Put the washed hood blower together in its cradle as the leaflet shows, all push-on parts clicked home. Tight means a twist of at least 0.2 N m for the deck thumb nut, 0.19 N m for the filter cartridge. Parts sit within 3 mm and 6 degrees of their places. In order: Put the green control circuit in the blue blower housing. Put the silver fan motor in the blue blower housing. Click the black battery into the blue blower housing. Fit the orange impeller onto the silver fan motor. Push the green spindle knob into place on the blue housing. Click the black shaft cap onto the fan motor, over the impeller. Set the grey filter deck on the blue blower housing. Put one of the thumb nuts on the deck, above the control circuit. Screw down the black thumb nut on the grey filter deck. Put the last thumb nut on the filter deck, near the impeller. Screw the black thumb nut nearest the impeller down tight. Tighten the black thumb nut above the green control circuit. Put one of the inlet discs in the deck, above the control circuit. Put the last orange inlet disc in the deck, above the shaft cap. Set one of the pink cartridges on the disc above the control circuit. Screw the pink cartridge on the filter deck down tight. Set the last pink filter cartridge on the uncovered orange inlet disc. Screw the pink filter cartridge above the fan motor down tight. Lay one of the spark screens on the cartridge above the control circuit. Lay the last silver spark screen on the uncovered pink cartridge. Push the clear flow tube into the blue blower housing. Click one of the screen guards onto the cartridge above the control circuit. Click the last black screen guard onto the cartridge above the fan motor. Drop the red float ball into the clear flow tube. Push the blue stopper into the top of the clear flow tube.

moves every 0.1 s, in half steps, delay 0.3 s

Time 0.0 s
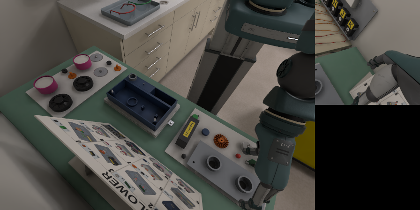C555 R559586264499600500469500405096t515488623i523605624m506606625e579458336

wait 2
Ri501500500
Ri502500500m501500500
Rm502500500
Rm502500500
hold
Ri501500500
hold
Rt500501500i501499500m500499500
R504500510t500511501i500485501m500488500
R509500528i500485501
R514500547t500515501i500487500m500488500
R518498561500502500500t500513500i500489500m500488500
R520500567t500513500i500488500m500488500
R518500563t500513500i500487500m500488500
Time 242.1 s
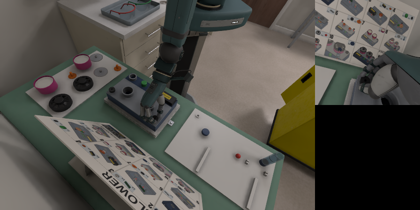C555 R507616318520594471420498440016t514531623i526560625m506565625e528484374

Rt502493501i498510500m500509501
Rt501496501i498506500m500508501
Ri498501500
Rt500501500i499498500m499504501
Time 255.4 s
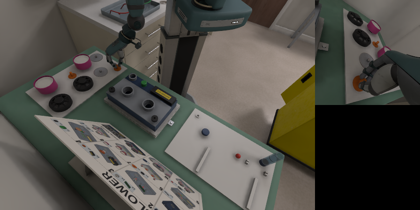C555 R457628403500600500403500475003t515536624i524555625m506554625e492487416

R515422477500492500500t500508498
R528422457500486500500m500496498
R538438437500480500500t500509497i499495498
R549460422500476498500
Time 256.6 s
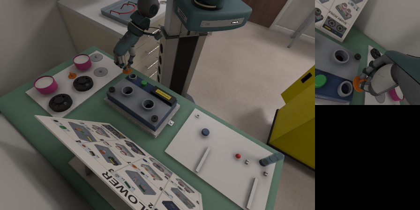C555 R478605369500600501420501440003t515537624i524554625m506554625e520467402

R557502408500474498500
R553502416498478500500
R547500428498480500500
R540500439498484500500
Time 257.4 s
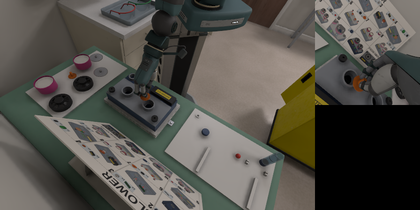C555 R498605336499600501445500417003t515537624i524554625m506554625e530470388

hold
hold
hold
R500500500498502500500
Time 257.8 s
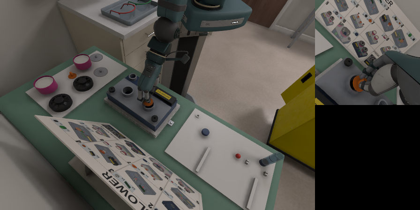C555 R500607334499600501446500416003t515537624i524554625m506554625e529472386

R504502498492502502500
R504504498492502502500
R502508500
R500510500
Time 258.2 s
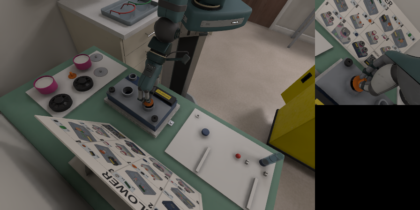C555 R500607334499600498446498416003t515537624i524554625m506554625e529472386

R500510500
R500510500
R500510500
R500510500
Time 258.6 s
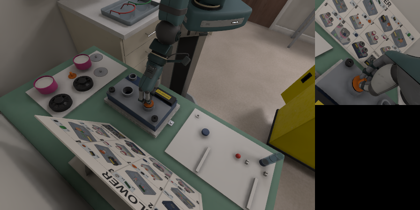C555 R500609333499600497445497416003t515537624i524554625m506554625e529473384

R500510500
R500510500
R500510500
R500508500
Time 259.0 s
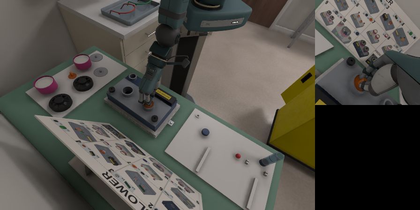C555 R500611334499600497445497416003t515537624i524554625m506554625e527475383

hold
hold
hold
Rt501504499i499497499m500497499
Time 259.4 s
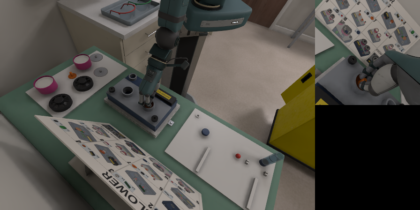C555 R500613333499600497445497416003t515537624i524554625m506554625e527477382

Rt500501500i500499500m500499500
Rt500498500i500502500m500502500
Rt500497500i500504500m500504500
hold
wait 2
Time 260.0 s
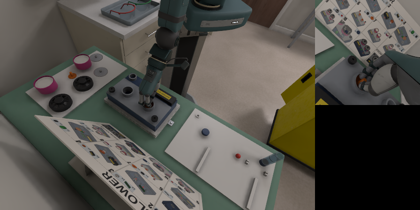C555 R500613333499600497445496416005t515535624i525555625m506555625e527477382

Rt500499500
hold
Rt500498500
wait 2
R500482502t500492500i500507500m500507500
R494468504500502500500t500490501
R467474519500508500500t500495501
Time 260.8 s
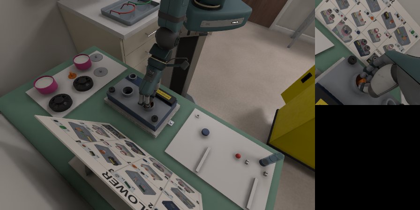C555 R500613333499600497445496416010t515533623i525558625m506558625e527477382

R437488534500516500500t500500501i499503500
R414496543500522500500m500501500
R406498551502524500500t500502500
R404500552502524500500
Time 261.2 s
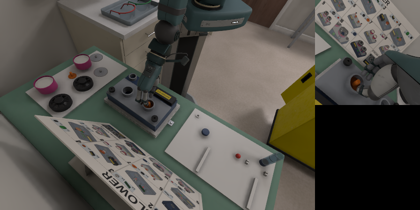C555 R498608335498600497443496418024t515525624i525565625m506565625e527473385

R404500554502524500500
R402500554502524500500
R400500556500524500500
R400500556500522500500
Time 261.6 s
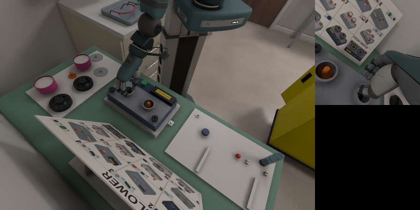C555 R476608346498600498428497431023t515528625i524566625m506566625e517474393

R402500556502522500500
R404500556502520500500
R402500556502520500500
R402500556502518500500
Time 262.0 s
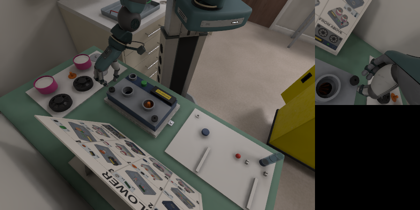C555 R458608356499600498418498443023t515528625i524566625m506566625e511476398

R404498554500518500500
R404500554500518500500
R404500554500516500500
R404500554502514500500
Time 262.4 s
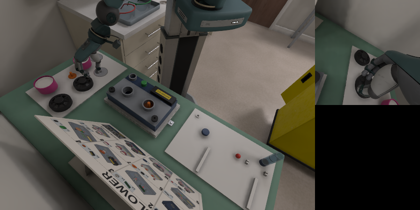C555 R437608367500600500411500455023t515528625i524566625m506566625e503480404

R408502553502512502500
R424514545500512502500
R443526536500510500500
R465532523
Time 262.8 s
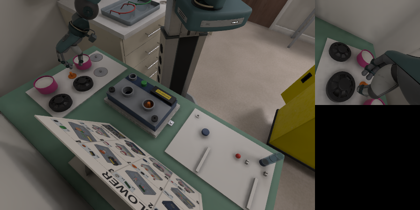C555 R417608378501600500406501467023t515528625i524566625m506566625e495487410

R484532509
R496520504
hold
hold
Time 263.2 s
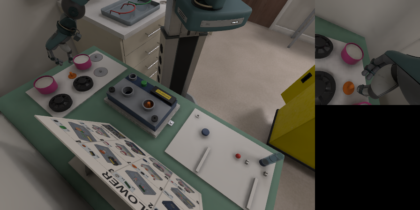C555 R404613385501600500404501473023t515528625i524566625m506566625e488495413

hold
R502512496
R504526494498500502500
R504538494
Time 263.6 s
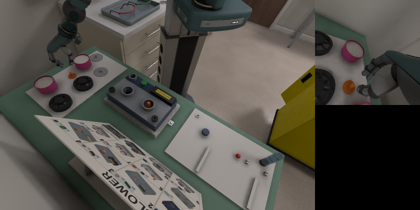C555 R403615386500600501404501473023t515528625i524566625m506566625e487497413

R502540498
R502536500
R502530500
R500522500
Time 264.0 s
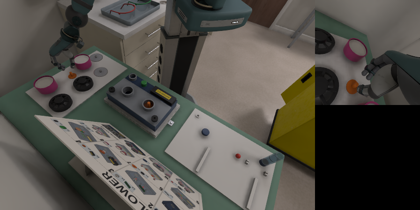C555 R404620385500600500404500473023t515528625i524566625m506566625e485500412

R500514500
R500508500
hold
hold
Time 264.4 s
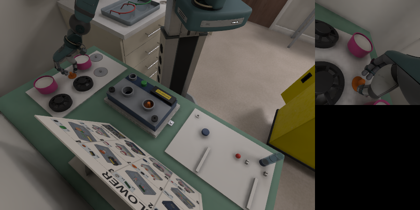C555 R404627385500600500404500473023t515528625i524566625m506566625e483505411

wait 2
Rt500506500i500496500m500495500
hold
Ri500496500m500495500
Rt500505500i500496500m500495500
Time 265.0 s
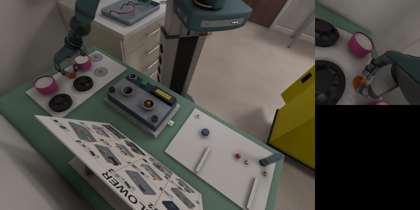C555 R404628385500600500404500473023t515528625i524566625m506566625e483506411

Rt500505500i500496500m500495500
Rt500505500i500496500m500495500
Rt500505500i500495500m500495500
Rt500500499i500495500m500499500
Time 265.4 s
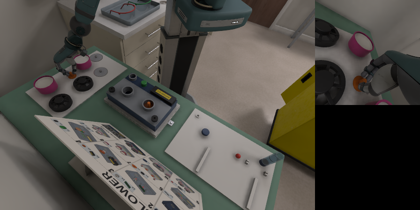C555 R404628385500600500404500473011t515534625i524561625m506559625e483506411

Rt500504499i500499500m500499499
Rt500508497i499498499m500497498
Rt501512497m500496498
Rt501508497m500497498
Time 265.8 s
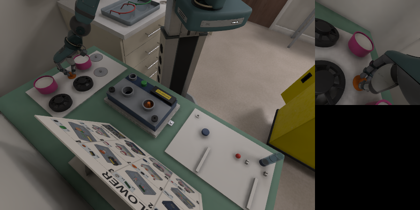C555 R404628385500600500404499473005t515536625i524557626m506556626e483506411

Ri499496498m500496498
hold
Rt500507498
hold
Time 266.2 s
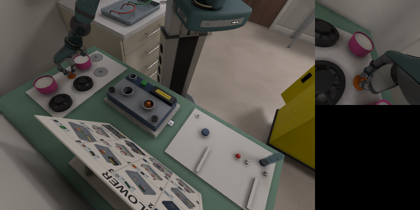C555 R404628385500600500404500473004t516538624i524558626m506556625e483506411

Rt500508498
R500496500t501509498
R500482500i499495499
R502466500
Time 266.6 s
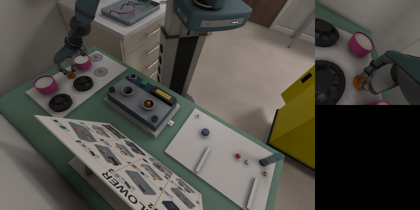C555 R404628385500600500404500473004t515538624i524558625m507555625e483506411

R508444496t500509497
R516426493500498500500m499496499
R537420483500494500500i499494498
R557430474500492498500t501510497m499495498
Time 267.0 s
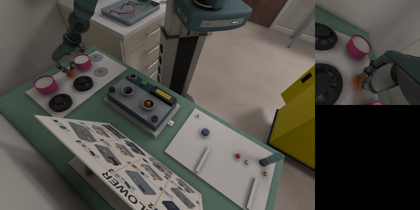C555 R404623385500600500404499473003t516539625i524558626m507556625e484503411

R575450463500490498500
R588472457500486498500
R594488455500484500500
R596496454500484500500
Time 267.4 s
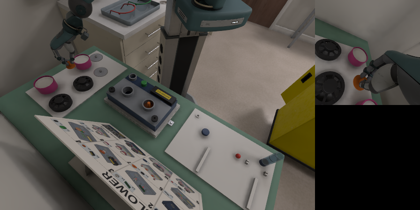C555 R416606380499600500405499468002t515539624i524558626m506555625e495486411

R598500454500484498500
R596502454500484498500
R596502452500482498500
R598500452500480498500
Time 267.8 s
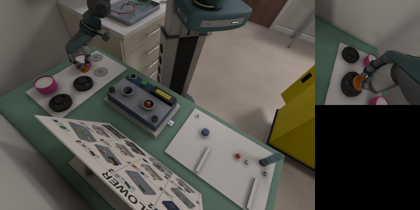C555 R436605370499600500410499457002t515539624i524558626m506554625e504478406

R598500452500480498500
R594500453500480498500
R590502455500480498500
R580500459500482500500
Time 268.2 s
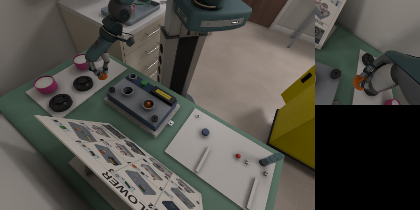C555 R454605362499600500416499446002t515539624i524558626m506554625e510474403

R567500466500484500500i499493497m501497499
R555502472500488498500t500508497m501498499
R535510481500492498500t500507498i499494498
R516516491t500506498m500498499
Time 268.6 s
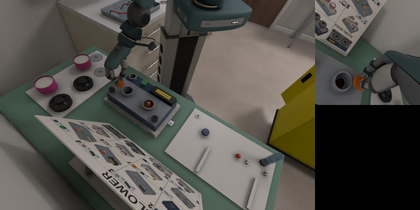C555 R472605354499600500424499435002t515539624i524558626m506554625e517471398

R504512496i498495498
hold
R502502498
hold
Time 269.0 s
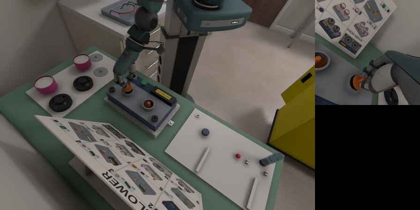C555 R478607351500600501428500431003t515539625i524558625m507555625e519472395

hold
R502500500498498502500
R504502498496498506500
R504506498t501508497
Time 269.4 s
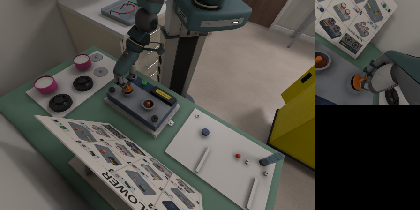C555 R478607351500600500428500431003t515539625i524558625m506555625e519472394

R502508500
R500510500
R500510500
R500510500
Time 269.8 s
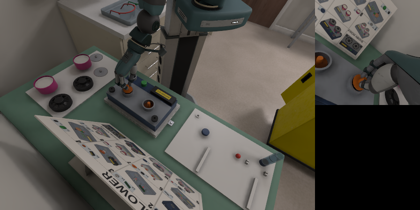C555 R479609350497600499428497430003t515539624i524558625m506555625e518473393

R500510500
R500510500
R500510500
R500510500
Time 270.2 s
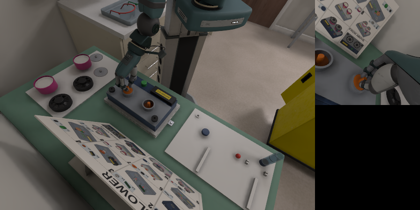C555 R479611350497600498428497430003t516539624i524558625m506555625e517474392

R500510500
hold
hold
hold
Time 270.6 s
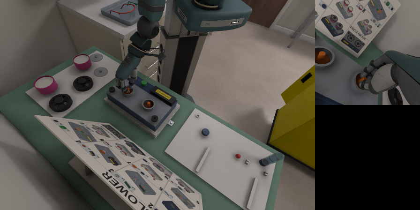C555 R479613350497600499428497430003t516539624i524558625m506555625e516476391

Rt500506498i499495498
Rt500502500i500498500m500499500
Rt500499500i500501500m500501500
Rt500497500i500503500m500504500
Rt500496500i500504500m500504500
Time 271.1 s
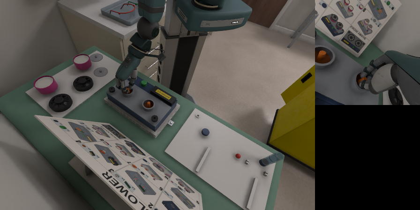C555 R479613350497600498428497430003t515538624i524559625m506555625e516477391

hold
Rt500497500
Ri500498500
Rt500497500
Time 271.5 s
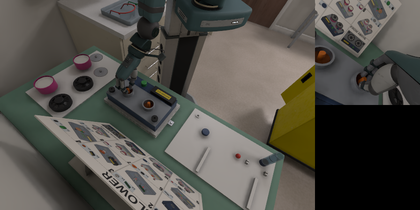C555 R479613350497600498428497430009t515536624i524562625m506558625e516477391

hold
Rt500497501
Rt500496501
hold
R502498500t500490501i500505500m500507500
R500486500t500475500i500517500m500519500
R496472502t500459498i500528500m500529500
R470476505500506500500t500454497i500534500m500534500
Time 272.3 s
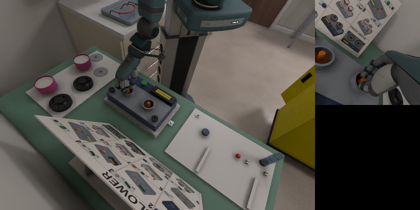C555 R478613350497600498428497430009t516535624i524560625m506559625e516477391

R436486508500512500500t500475499i500525500m500525500
R412496511502516498500t500493500
R401498514502516498500
R399498516500516500500
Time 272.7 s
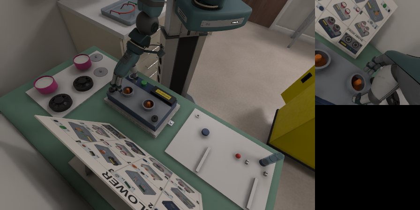C555 R474609351497600498426497433084t516493623i524592626m507592626e516474394

R397498516500516502500
R395498516500514500500
R397500516500514500500
R397500518500514500500
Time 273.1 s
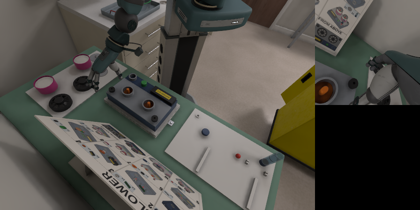C555 R454608353498600499419498442092t516493624i524600626m507600626e508479397

R397500518500512500500
R397500516500510502500
R399500516500510502500
R399498516500510500500
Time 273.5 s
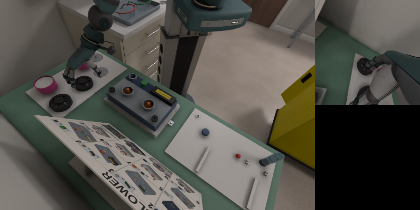C555 R431608356499600500413500451092t516493624i524600626m507600626e499486400

R399498516500510500500
R399500516500510500500
R401500514500508502500
R413500513500506502500
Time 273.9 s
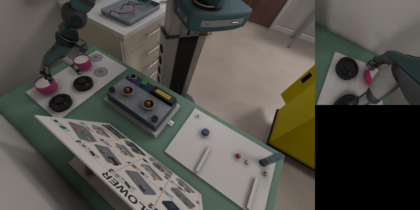C555 R409608359500600501409500458092t516493624i524600626m507600626e491497402

R430502511500506502500
R454510508
R476518505500502502500
R492514502
